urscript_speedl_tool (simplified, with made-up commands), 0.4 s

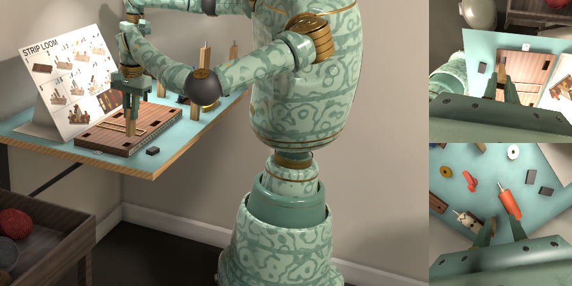R -260 614 2192, 1 100 0, -80 1 -60, 38. L -196 624 1576, 1 100 0, -88 0 48, 15. Base. Camera 741, 3 40 91, 100 -7 0

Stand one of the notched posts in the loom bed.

right: speedl(in_tool([-0.113, -0.083, 0.032, 0.00, 0.00, 0.44]), a=5)
right: rq_move(167)
left: speedl(in_tool([0.028, 0.006, 0.033, 0.01, -0.01, -0.28]), a=5)
left: rq_move(254)
set_base([0.000, 0.000, 0.000])
